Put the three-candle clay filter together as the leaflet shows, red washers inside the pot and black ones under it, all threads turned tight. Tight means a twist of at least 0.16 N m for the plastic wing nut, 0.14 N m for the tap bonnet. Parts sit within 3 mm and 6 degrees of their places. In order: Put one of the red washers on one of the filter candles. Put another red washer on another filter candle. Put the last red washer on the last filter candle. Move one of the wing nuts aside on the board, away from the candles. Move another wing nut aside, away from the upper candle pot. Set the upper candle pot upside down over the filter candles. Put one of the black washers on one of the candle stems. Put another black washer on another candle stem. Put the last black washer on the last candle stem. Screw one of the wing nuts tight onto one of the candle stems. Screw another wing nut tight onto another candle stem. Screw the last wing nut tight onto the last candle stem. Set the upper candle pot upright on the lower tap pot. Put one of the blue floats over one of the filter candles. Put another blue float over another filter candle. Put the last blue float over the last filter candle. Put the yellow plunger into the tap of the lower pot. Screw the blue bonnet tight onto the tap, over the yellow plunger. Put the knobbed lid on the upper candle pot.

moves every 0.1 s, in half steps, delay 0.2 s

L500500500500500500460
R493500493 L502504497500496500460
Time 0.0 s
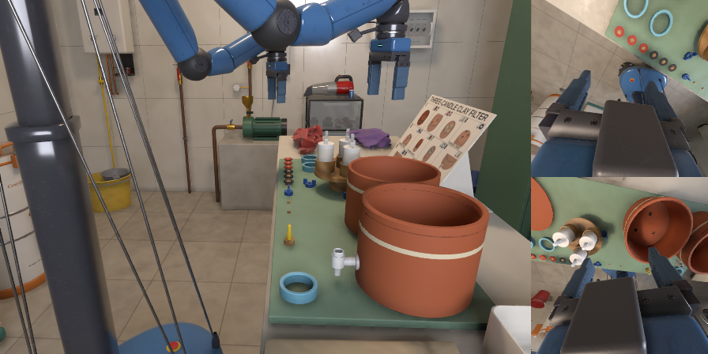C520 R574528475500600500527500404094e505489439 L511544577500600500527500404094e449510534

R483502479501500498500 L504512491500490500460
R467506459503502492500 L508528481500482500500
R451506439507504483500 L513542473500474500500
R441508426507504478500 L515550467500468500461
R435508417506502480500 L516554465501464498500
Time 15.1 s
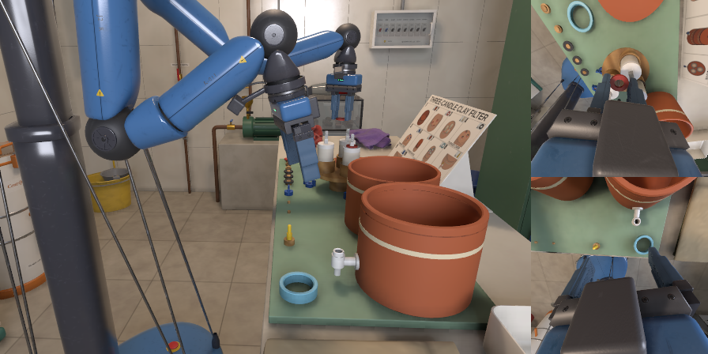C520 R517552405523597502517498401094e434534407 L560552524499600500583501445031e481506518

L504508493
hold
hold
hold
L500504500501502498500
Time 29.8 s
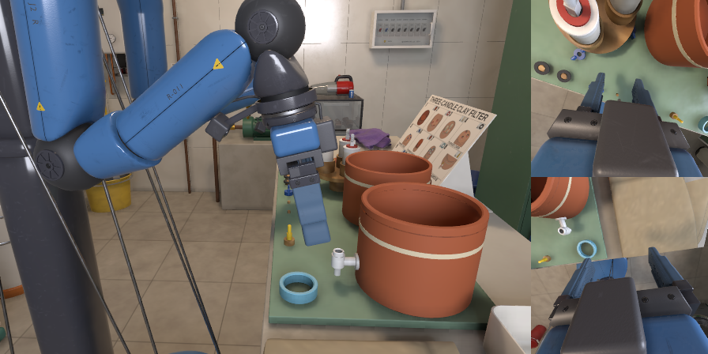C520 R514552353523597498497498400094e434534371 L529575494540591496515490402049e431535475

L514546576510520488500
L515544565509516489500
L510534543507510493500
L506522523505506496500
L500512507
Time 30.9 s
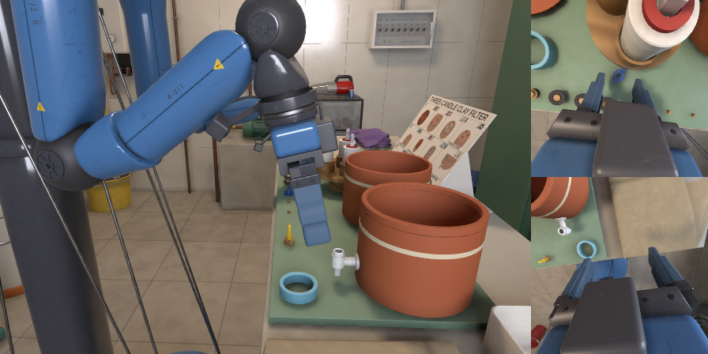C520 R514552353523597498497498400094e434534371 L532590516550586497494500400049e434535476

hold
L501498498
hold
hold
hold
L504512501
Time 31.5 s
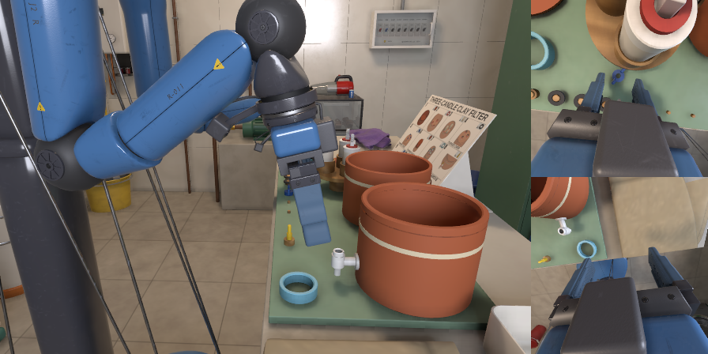C520 R514552353523597498497498400094e434534371 L532590516550587497494500400049e434535476

L510526499
L517536499
L520540499
L516530498
L510518499
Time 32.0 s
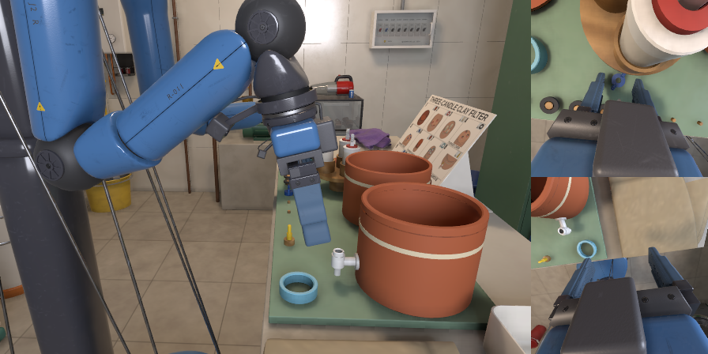C520 R514552353523597498497498400094e434534371 L535596516550587497494500400049e437535477

L504508501
hold
hold
L500500500500500500460
L500500500500500500460
L500500500500500500460
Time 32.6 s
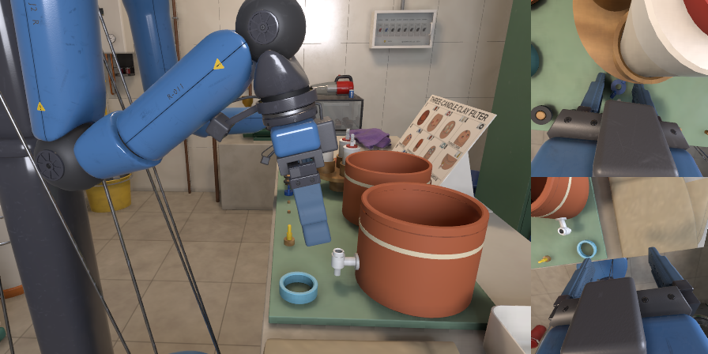C520 R514552353523597498497498400094e434534371 L537600515550586497494500400049e439535478

hold
L498498499500500500465
hold
hold
L493496496
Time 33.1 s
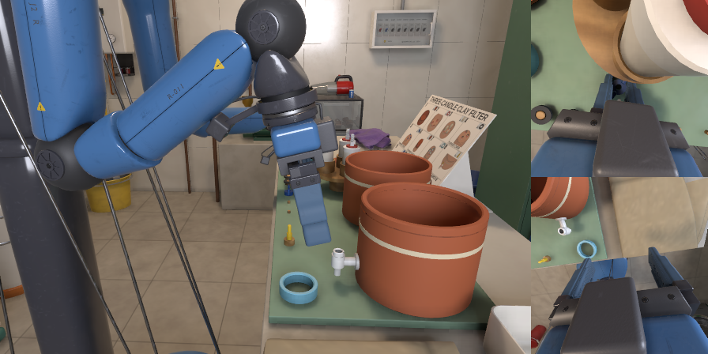C520 R514552353523597498497498400094e434534371 L537600515550586497494500400025e439535478

L486490488
L480480468
L478472445
L482470421
L489478404
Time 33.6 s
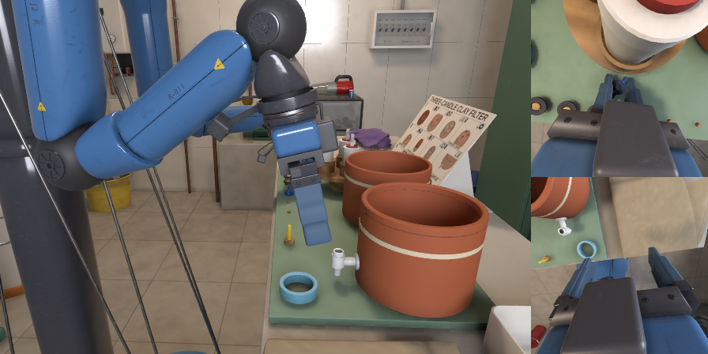C520 R514552353523597498497498400094e434534371 L533597510550587497494500400025e435535476

L491496404
L495512413
L497520436
L497518460
L498510482
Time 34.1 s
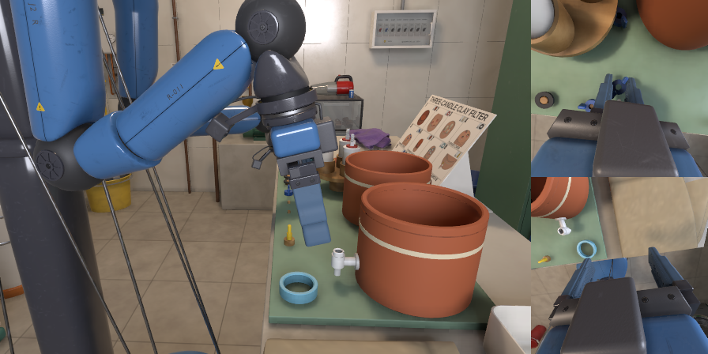C520 R514552353523597498497498400094e434534371 L531595486550587497494501400025e423534474

L497504493
hold
L500500500
hold
L502506501
L502512501
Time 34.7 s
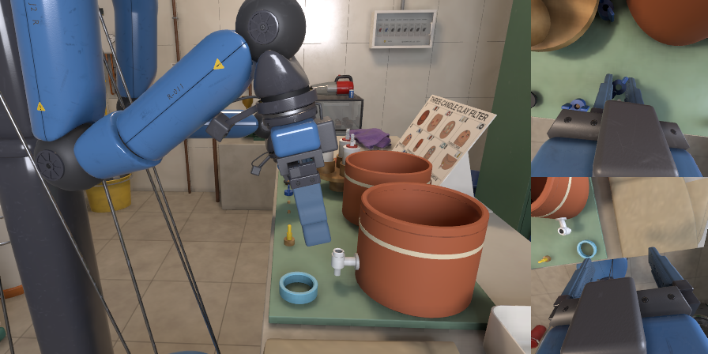C520 R514552353523597498497498400094e434534371 L530597482550586497494500400025e422534475

L500512500
L500510500500500500523
L500508500
hold
hold
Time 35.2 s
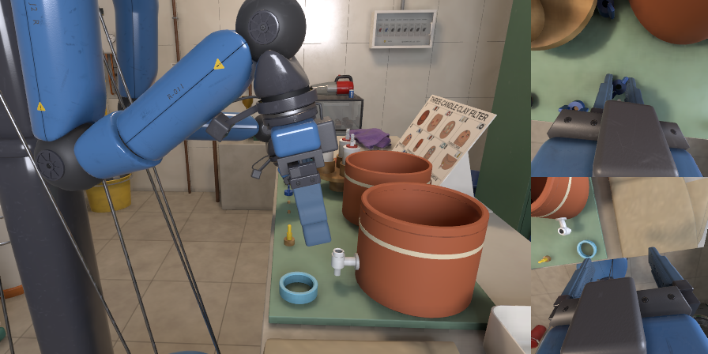C520 R514552353523597498497498400094e434534371 L530600482550587497493500400025e423534475

hold
hold
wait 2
L497488501
L492474502500500500474
L487462501499498502500
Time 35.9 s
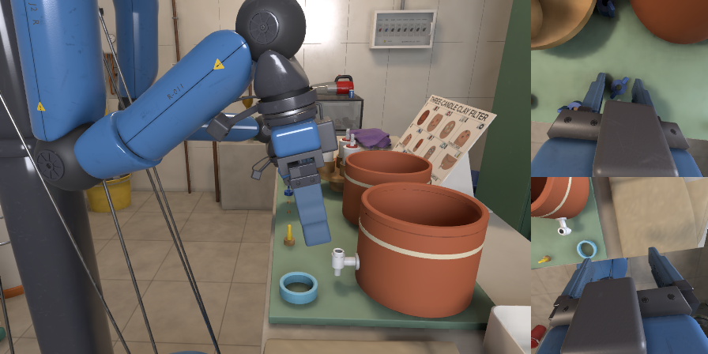C520 R514552353523597498497498400094e434534371 L530600482550587497494500400048e423534475

L488454500498494503500
L499458502497488505500
L511470502495482508500
L523484501492474512500
L531494501490468515500
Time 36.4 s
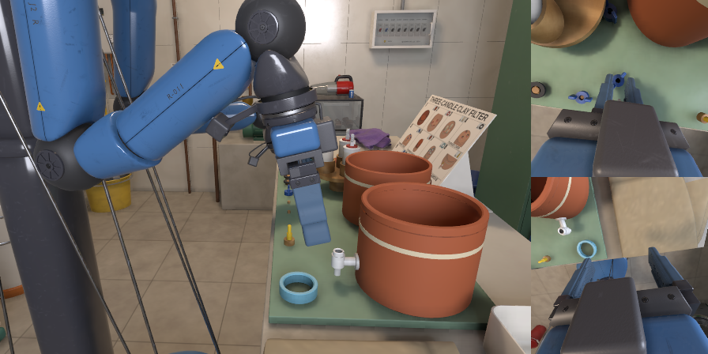C520 R514552353523597498497498400094e434534371 L528590483548588498499498400022e421534475

L532496502490468515500
L532496502491468513500
L532496502494466513500
L531496501494466513500
L531496501494466513500
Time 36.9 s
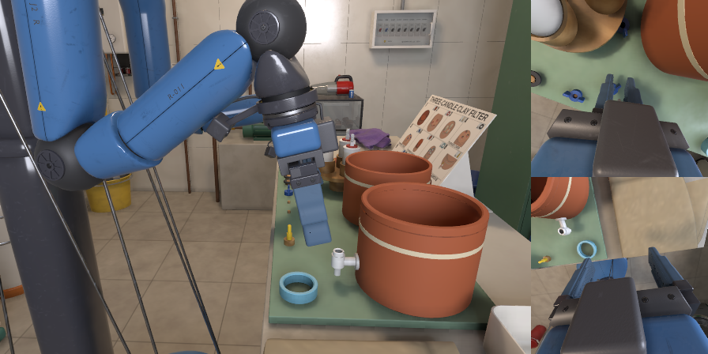C520 R514552353523597498497498400094e434534371 L536588483537593502528492404022e435535476

L532494502497466512500
L532494502498464511500
L531496501498464511500
L531496501498466511500
L531494501498466511500
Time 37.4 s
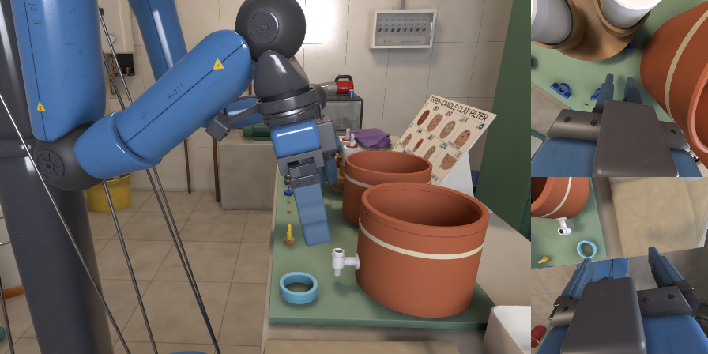C520 R514552353523597498497498400094e434534371 L545586484524597509559493420022e451533477

L528500501501468510500
L528510501502472508500
L526520500503478509500
L516526501504486508500
hold
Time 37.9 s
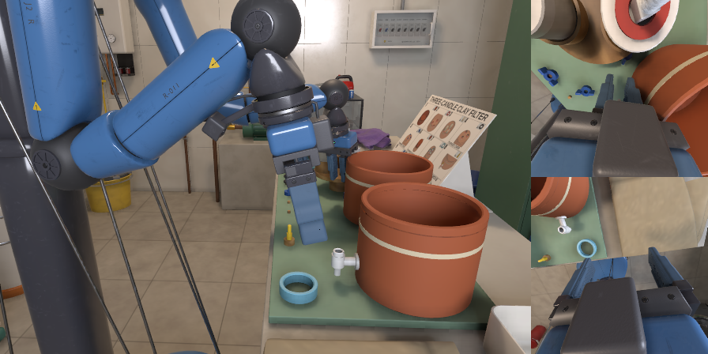C520 R513551353523597498497498400094e434534371 L552585484514598512580496440022e465530476

hold
L504526505
hold
L504528505
L504536508510502511500
L505550510511506512500
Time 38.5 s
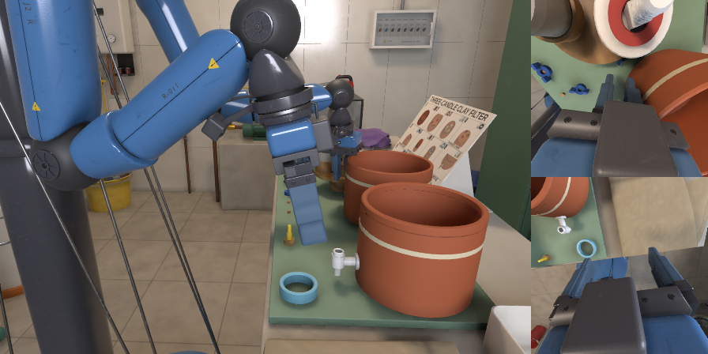C520 R513552353523597498497498400094e434534371 L554585483513599511583495444022e467529476

L506570513513506513500
L505592515516506515500
L514510504501500503500
L514510504502500501500
hold
